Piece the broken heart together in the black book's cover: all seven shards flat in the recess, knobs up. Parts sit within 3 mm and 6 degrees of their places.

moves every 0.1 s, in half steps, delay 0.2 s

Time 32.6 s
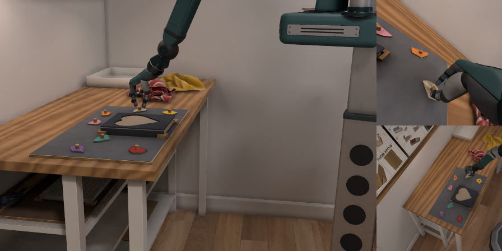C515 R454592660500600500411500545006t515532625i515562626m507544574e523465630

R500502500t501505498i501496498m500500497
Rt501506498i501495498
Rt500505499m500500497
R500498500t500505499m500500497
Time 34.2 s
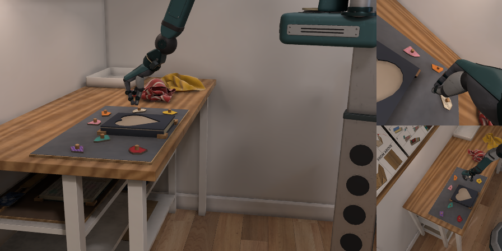C515 R452584639499600500406499533000t515541625i516554626m507543574e521454619

Rt500500499i500500499
R500500510t500492500i499507500m500500501
R503500527500504500500t500488500i499510500
R505500548500508500500i499509500
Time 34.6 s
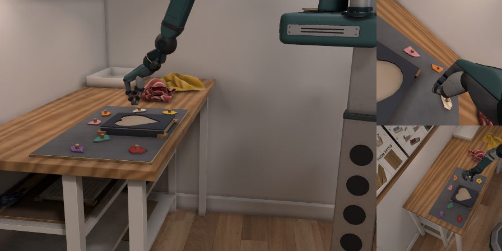C515 R452584639499600500406499533000t515541624i516554625m507543572e521454619

R505500570500512500500
R505502578500514500500
R504508562500510500500
R503512539500506500500
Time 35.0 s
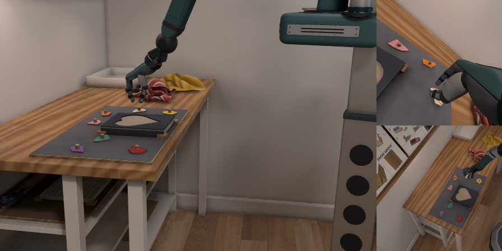C515 R452584651500600500408500540008t515530624i515563625m507543574e522456623

R502512519
R503508507
R502504502500500500500
hold
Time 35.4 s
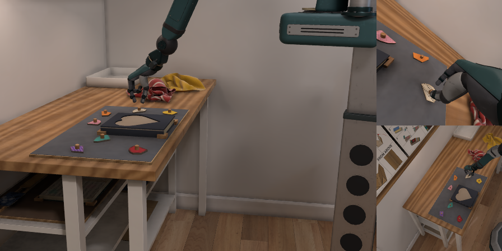C515 R453586658500600500410500544008t515530624i515563625m507543574e523459628

hold
R500502500
R502506502
R501512504
R501518504
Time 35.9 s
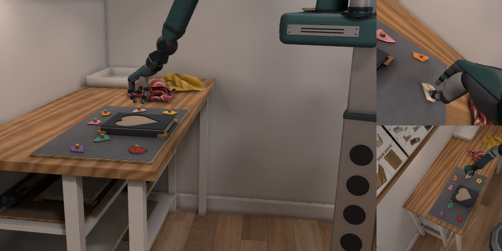C515 R453587658500600500410500544008t515530624i515563625m507543574e523460628

R502522502
R502520502t500505500i500496500
R502514500
R500508500i501496500
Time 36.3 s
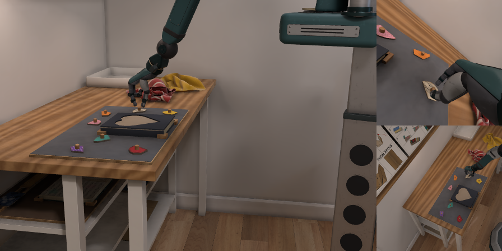C515 R453590659500600500410500544008t515530624i515563625m507543574e523463629

Rt500504500i501496500
R500502500500500500500t500502499i500497499
Rt500502499i500497499m500500498
Rt500504499i500496499m500500497
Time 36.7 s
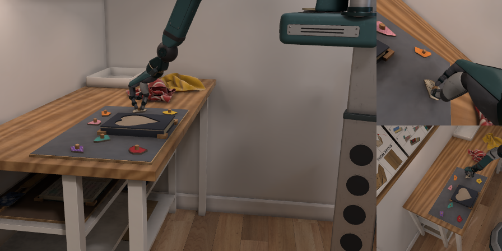C515 R453593659500600500410500544001t515535624i516559625m507543574e522465629

R500498500m500500497
R500490500m500500497
R500480498m500500497
R498466487500498500500
R498460469500496500500
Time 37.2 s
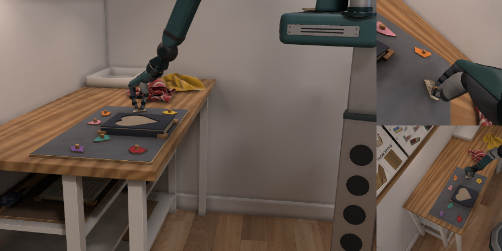C515 R453591659500600500410500544001t515535624i516558625m507543570e523463629

R495466442500490500500
R492480417500486500500
R488492394500482500500
R487498379500478500500
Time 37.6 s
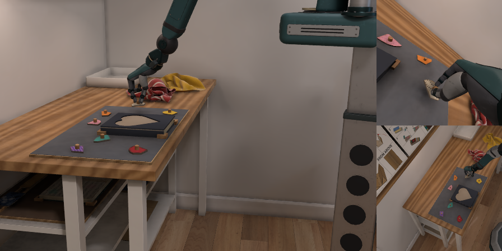C515 R453585652500600500408500540001t515535624i516558625m507543569e523457625

R486500373500476500500
R487500371498476500500
R488500373498478500500
R488500375500478500500
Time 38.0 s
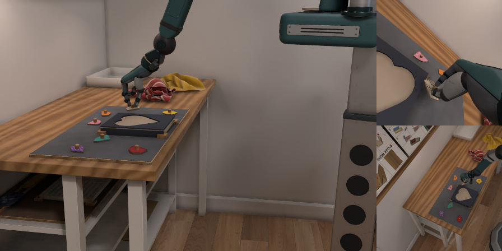C515 R450584628500600501403499525001t515535624i516558625m507543568e519453613

R489500392500480500500
R492502415500484500500
R497504444498490500500
R498504469
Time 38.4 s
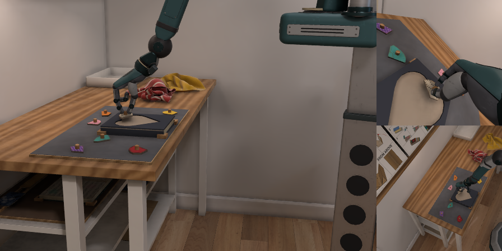C515 R448584603500600500400500509001t515535624i516558625m507543568e517453600

R498504487
hold
hold
R500500500
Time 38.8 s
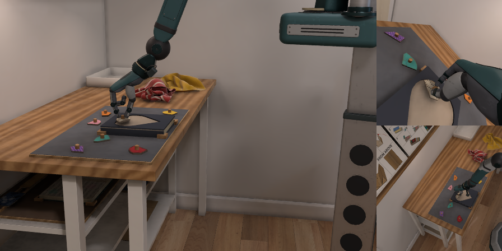C515 R447585595500600500400500505001t515535624i516558625m507543568e516454595

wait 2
R500502500
R500502498500500502500
R500504498
R500508500
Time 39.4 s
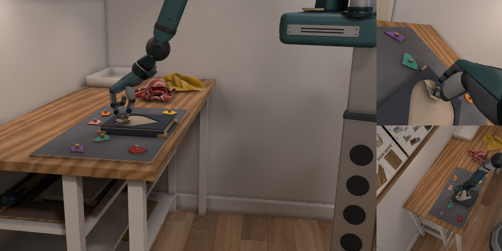C515 R447585595500600500400500505001t515535624i516558625m507543568e516454595

hold
R498504502
R496504501
R494502501
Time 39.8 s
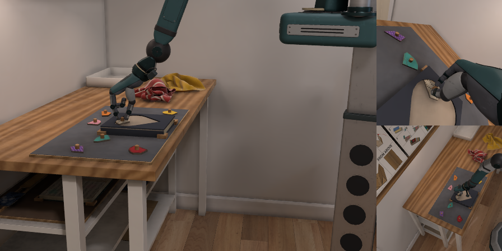C515 R447586595499600500400499505001t515535624i516558625m507543568e516455595

hold
R498500500
R498502500
hold
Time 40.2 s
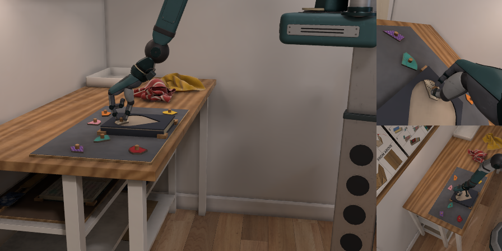C515 R446586595499600500400499505001t515535624i516558625m507543568e516456595

R500502500
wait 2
Rt500502500i500499500
Rt500499500i500499500
Rt500498500i500502500
R500500500t500496500i499504500
Rt500496500i499505500
Rt500498500m500500501
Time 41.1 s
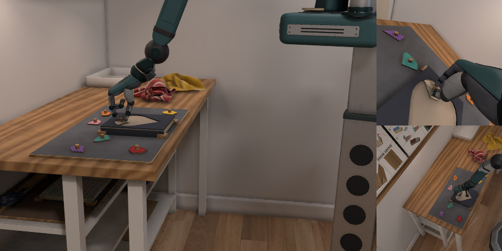C515 R446587594499600500400499505003t515533625i516559626m507543568e516456595

Rt500499500m500500502
hold
Ri500501500m500500502
Rm499500502
R500498500m499500502
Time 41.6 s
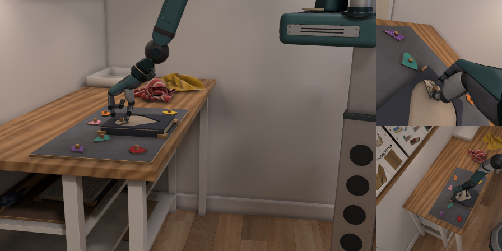C515 R446587594499600500400499505009t515530625i515564626m507543571e516456595

R500492500m500500502
R504488491500498500500m500500502
R509486473500496500500m500500502
R518488451500490500500
R527494424500486500500
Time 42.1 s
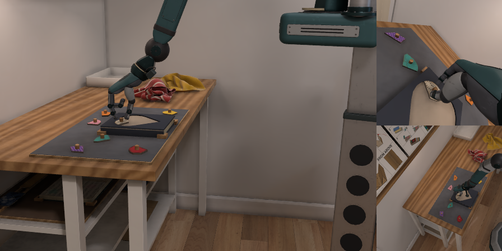C515 R446585593499600499400499504009t515530625i515564626m506543573e516455595

R533498403500480498500
R538500389500478498500
R542500382500476500500
R542500380500476500500
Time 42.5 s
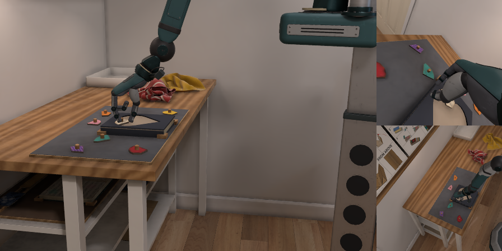C515 R452584576500600500400500492009t515530625i515564626m506543574e517452587

R538500387500476498500
R534502401500480498500
R527506426500486500500
R518510451500490500500
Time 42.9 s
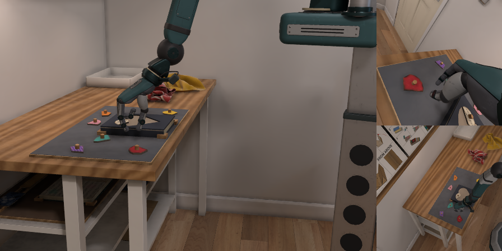C515 R461584550500600500404500473009t515530625i515564626m506543574e521450570

R509512473
R504510489
R501506496
R500502498500500500500
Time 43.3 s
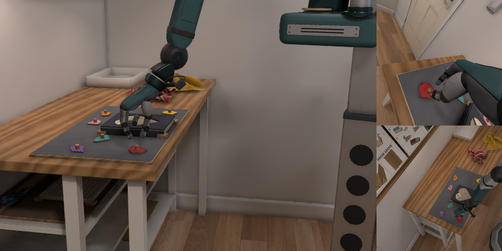C515 R464586543500600500405500468009t515530625i515564626m506543574e521451566

hold
hold
R500502500
R500506500
R500512500
